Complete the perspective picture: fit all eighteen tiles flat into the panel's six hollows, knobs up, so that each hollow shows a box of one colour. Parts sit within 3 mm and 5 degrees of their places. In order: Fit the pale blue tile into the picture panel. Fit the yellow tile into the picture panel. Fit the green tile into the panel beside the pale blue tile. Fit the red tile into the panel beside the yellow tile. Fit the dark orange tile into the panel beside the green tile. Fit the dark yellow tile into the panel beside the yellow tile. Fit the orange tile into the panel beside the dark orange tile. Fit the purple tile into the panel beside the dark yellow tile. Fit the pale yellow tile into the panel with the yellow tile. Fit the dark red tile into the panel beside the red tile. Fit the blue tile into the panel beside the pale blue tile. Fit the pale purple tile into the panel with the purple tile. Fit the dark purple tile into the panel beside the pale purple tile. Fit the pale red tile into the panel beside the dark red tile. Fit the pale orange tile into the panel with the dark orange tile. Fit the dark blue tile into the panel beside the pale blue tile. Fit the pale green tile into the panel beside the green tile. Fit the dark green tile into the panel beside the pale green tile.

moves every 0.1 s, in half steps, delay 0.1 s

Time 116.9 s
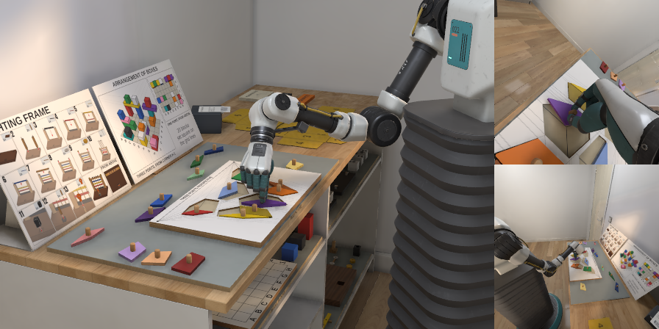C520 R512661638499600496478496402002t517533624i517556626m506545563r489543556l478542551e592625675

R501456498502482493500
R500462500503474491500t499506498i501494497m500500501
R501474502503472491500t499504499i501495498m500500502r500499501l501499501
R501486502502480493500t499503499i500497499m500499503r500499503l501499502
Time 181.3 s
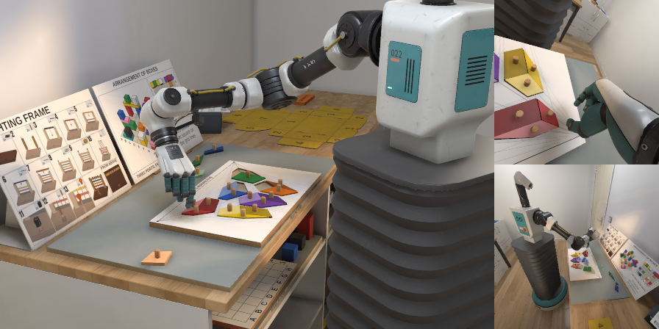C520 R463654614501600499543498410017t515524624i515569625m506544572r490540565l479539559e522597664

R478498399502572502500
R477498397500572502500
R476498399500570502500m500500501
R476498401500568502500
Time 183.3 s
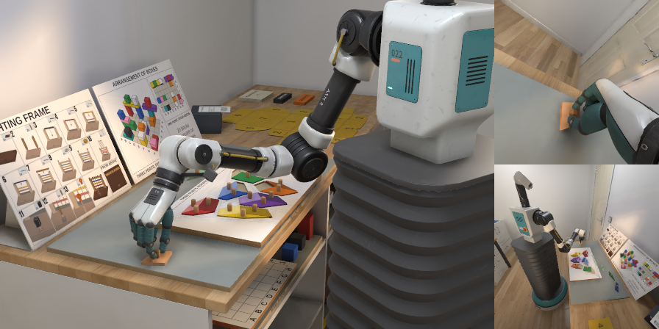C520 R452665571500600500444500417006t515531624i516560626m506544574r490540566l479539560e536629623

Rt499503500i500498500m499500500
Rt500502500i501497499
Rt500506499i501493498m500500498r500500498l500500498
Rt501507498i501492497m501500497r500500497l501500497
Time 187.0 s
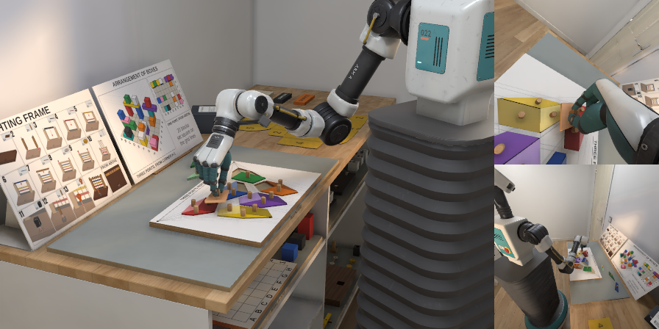C520 R484652630500600500449500414001t516534624i516557625m507545563r490543556l478541551e561627689

B455472507
B456473506
B457474506
B460475506
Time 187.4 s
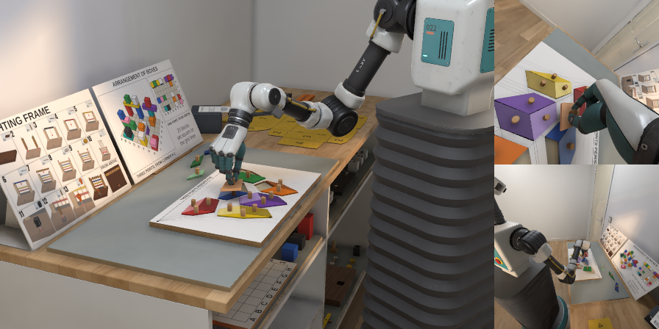C520 R493652649500600500451500413001t516534624i516557625m507545563r490543556l478541551e569627709

B462476506
B464478505
B467480505
B471482504
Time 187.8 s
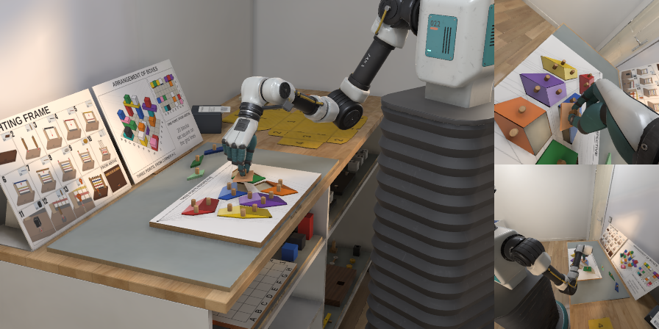C520 R501652664500600500452500412001t516534624i516557625m507545563r490543556l478541551e575627726

B473483504
B476485503
B480488503
B484490502
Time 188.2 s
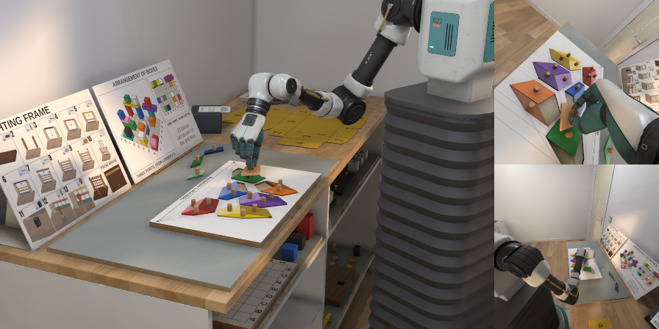C520 R506652675500600500453500412001t516534624i516557625m507545563r490543556l478541551e580627738

B488492502
B491495501
B495498501
hold
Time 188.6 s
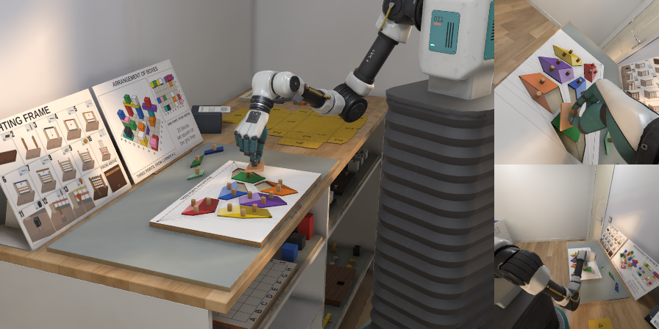C520 R508652681500600500454500411001t516534624i516557625m507545563r490543556l478541551e582627743

hold
hold
hold
hold
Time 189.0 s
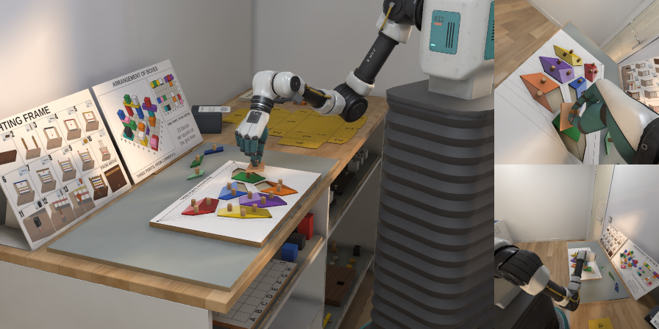C520 R508652680500600500454500411001t516534624i516557625m507545563r490543556l478541551e582627744

hold
hold
hold
hold
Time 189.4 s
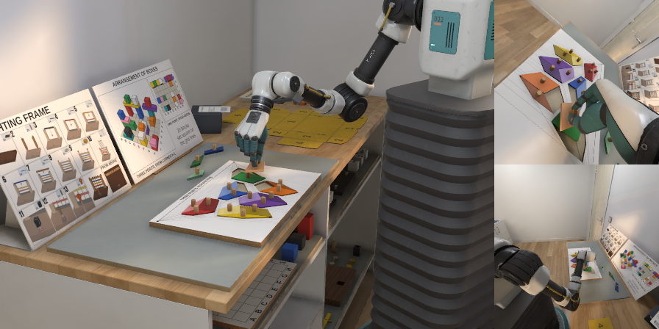C520 R508652681500600500454500411001t516534624i516557625m507545563r490543556l478541551e582627744

R505496488502486498500
R510496477505472494500
R515496463507454491500t500507498i501492497
R520498456509444489500
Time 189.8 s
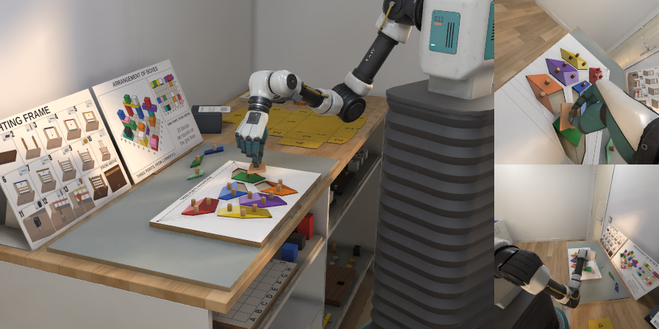C520 R510652678502600502466503406001t516534624i516557625m507545563r490543556l478541551e580626741

R520496456511442491500
R518496461509452493500
R512500475506468497500
R509506487504480498500
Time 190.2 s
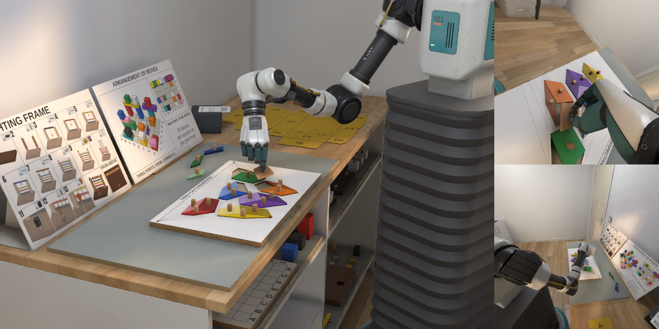C520 R513652670506599510503510401002t516534624i516556625m507545563r490543556l478541551e574623727

R507504495
hold
hold
hold
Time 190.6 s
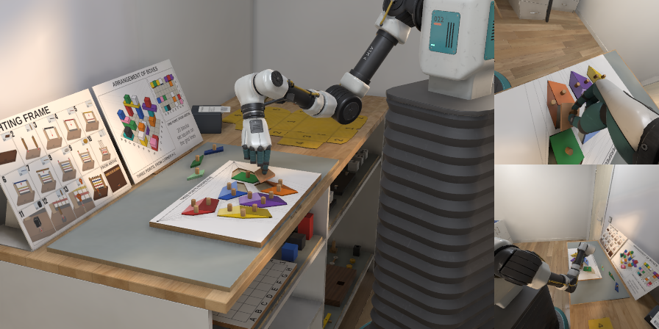C520 R514653669505599512508512401002t516534624i516556625m507545563r490543556l478541551e573623723

R504514500498504502500
R504530502498506502500
R504534502
R502522498
R501510494
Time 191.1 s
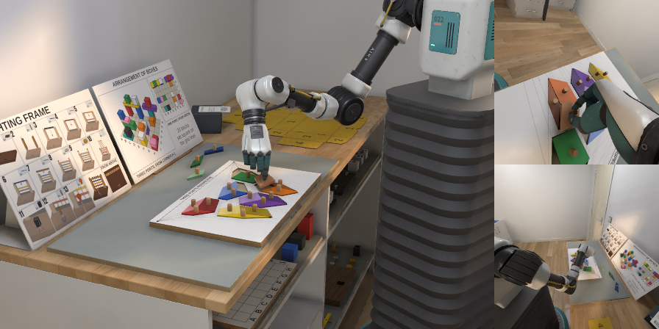C520 R514658669505599511506511401002t516534624i516556625m507545563r490543556l478541551e575624724

R499502492498500502500
R500498496492500503500
R504502502486500505500
R505504509481500506500
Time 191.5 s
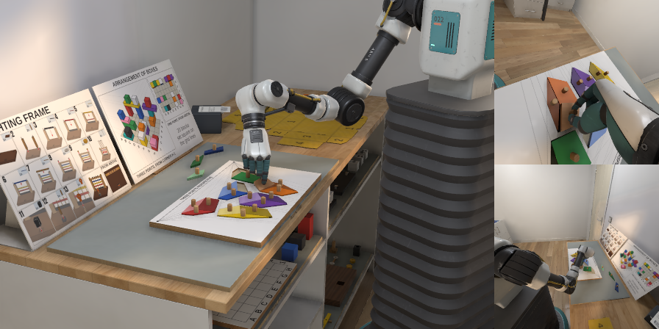C520 R513660668504600509506508401002t515534624i516556625m507545563r490543556l478541551e576624724

R505506509479500508500
R505504507486500505500
R504502502492500503500
hold
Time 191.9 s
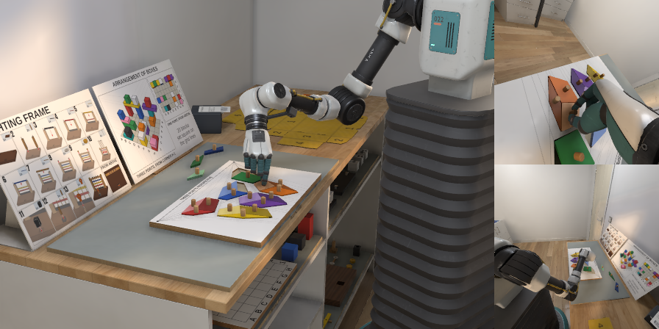C520 R514662669500600496506496400002t515534624i516556625m507545563r490543556l478541551e578626732

hold
hold
hold
hold
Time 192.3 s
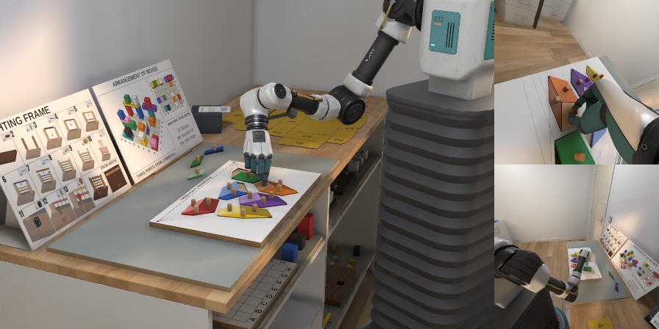C520 R514662669500600495506495400002t515534624i516556625m507545563r490543556l478541551e578626733

hold
R502500500
hold
Rt502507498
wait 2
R502498500t501504499i501496499
Rt499500500i500499500
Rt500498500i500502500
R502494500t500496500i499504500
R502478500t500490500i499511499m500500502r500499502l500499502
R502462502i499511500m500498506r500497503l501497503
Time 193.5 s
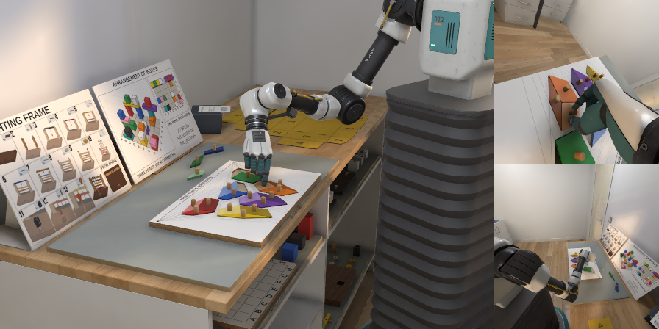C520 R514662669500600495506495400006t516531624i516560625m507545563r490543556l478541551e578626733

R497458514500502500500t500495500m500499504r500498506l500498505
R489464531500506500500m500498505r500499503
R477478556500510500500m500498504r500500502l500500502
R469490575502512500500m500499504r500500502l501500502
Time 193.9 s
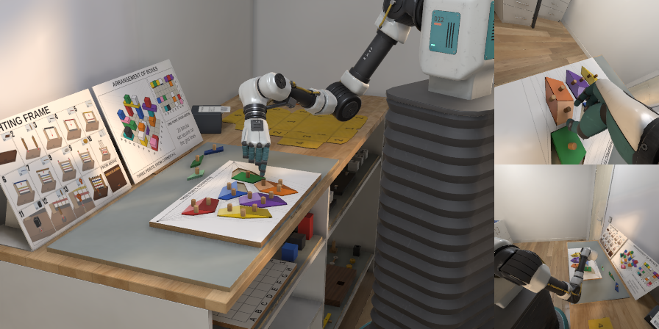C520 R512655674499600495503495400017t515524624i515570625m507543569r490540561l478539556e576624738

R463496591502512498500
R461498597502514498500i500499500m500501502r500500502
R459496601502516500500r500500502l500500502
R459498599502516500500m499501502r500500502
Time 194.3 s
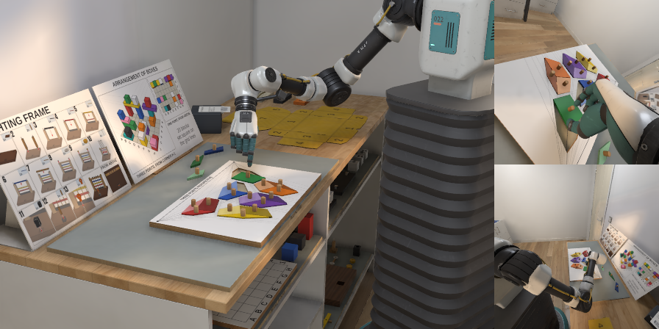C520 R504654693500600497494497400017t515524624i515570625m507543573r490540563l479539558e571617756

R459496599502516500500r500500502
R459496597502516500500
R459496599502516500500
R459498597502514500500
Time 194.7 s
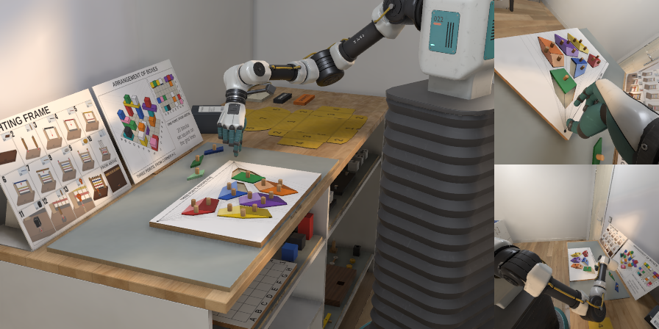C520 R495654713500600498482498402017t515524624i515569625m506543574r490540566l479539559e568605773

R459498599502514500500
R459496599502514500500
R458496601502516500500
R459498595502516500500
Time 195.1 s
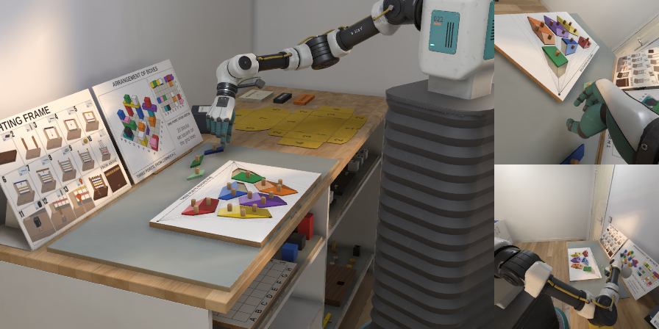C520 R486654734500600499472499404017t515524624i515569625m506543574r490540566l479539559e566594781

R464502585502514498500
R471506570502510498500
R481512548502508500500
R491514529
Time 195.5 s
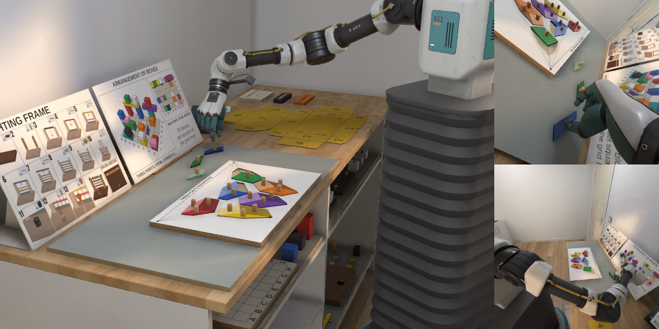C520 R478656751501600500463500407017t515524624i515569625m506543574r490540566l479539559e563590781

R499510512
hold
hold
hold
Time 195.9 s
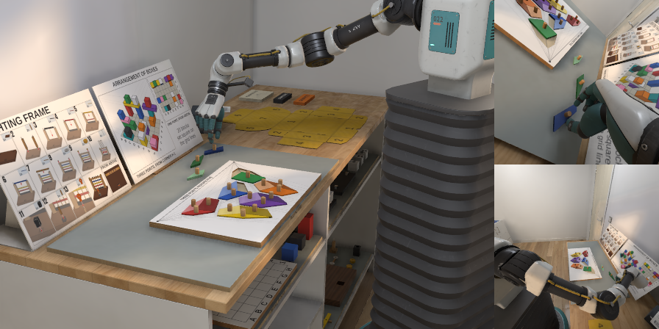C520 R477658754500600500462500407017t515524624i515569625m506543574r490540566l479539559e562592779

hold
R502494498
hold
hold
R502494498
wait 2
R504516498t500503501i500495500
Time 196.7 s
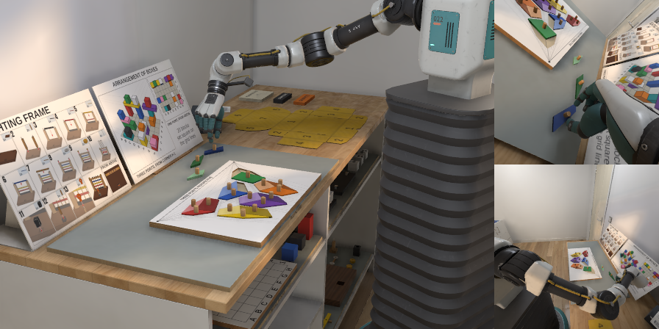C520 R477658754500600500462500407017t515524624i515569625m506543574r490540566l479539559e561591779

R504534496500502500500t500509501
R505536494t499509500i500494500
R502520496500500500500t499505500i500494500
R502506498t500505500i501494500
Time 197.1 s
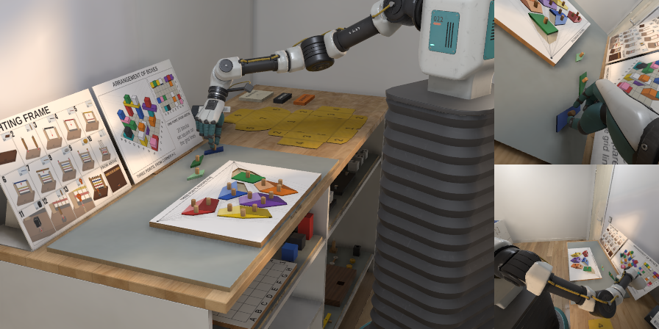C520 R477663753500600500461500408008t515531625i515565626m506543574r490540566l479539559e561595776

Rt501500500i500498500
Rt501506498i501494498m500500499r500500499l500500499
R504492498t501510497i501490497m500500497r500500497l501500497
R504480498
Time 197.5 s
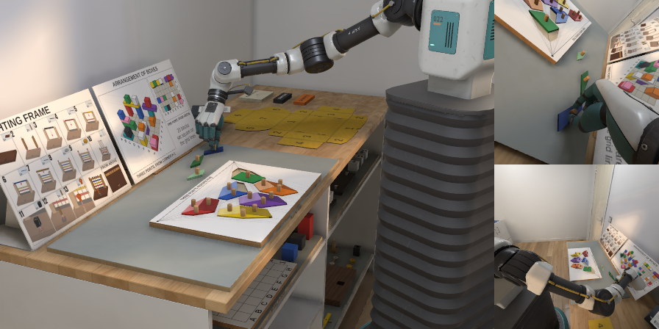C520 R477665753500600500462500408002t515534624i516559625m506543574r490540565l478539559e561595774

R504462498t500508498i501492498m500500497r500500497l501501497
R505450492500506500500m500500497r500500497l501501497
R508450481498516500500m500500497
R514456461498530500500m500500497r500500497l500500498
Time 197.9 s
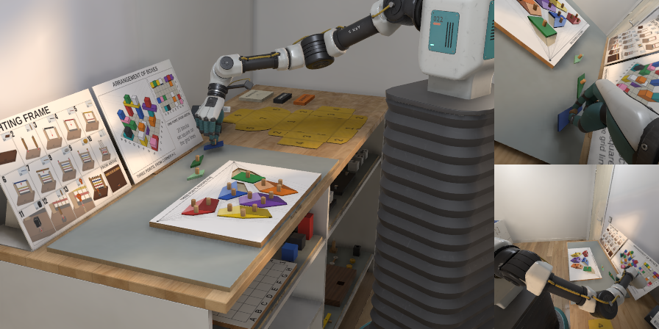C520 R477659753500600500461500408000t515536624i516558625m506544570r490540561l479540555e562592779

R519466442498542500500
R523478430496548500500m500500497r500501497l500500498
R523488428494548501500
R521496430494548501500m500500497l500501499
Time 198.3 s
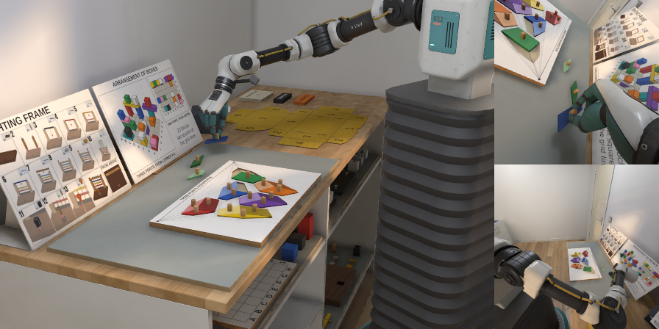C520 R480652743500600499438499422000t515536624i516558625m506544567r491541558l479540553e567586789

R521498426494550501500m500500497r499501499l500501499
R521498424494554501500
R521496422494556503500
R522496420496558504500t501508498m500501499r500501499l500501499
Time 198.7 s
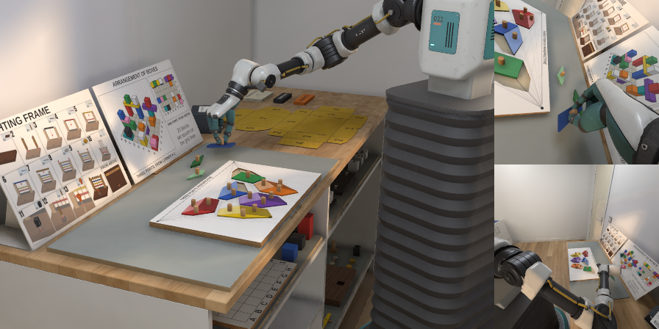C520 R484652728498600495415496448000t515536624i516558625m506544563r490542557l479541551e574598786

R522496414498562504500
R522498410498564504500
R525498408497564506500
R526500410497564506500
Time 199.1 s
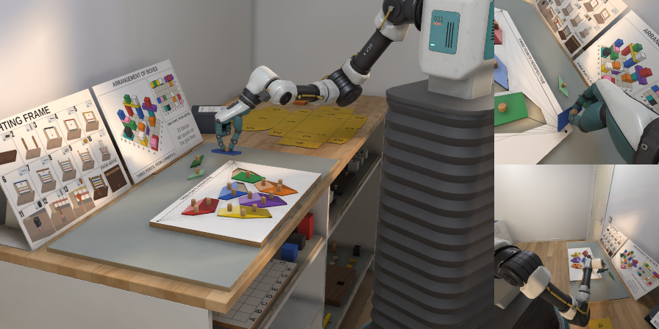C520 R488652711493599493401492489001t515536624i516558625m506545563r490543556l478542551e582622760

R527500404497570506500
R530500396500574504500
R530500390502574504500
R530500390501574506500
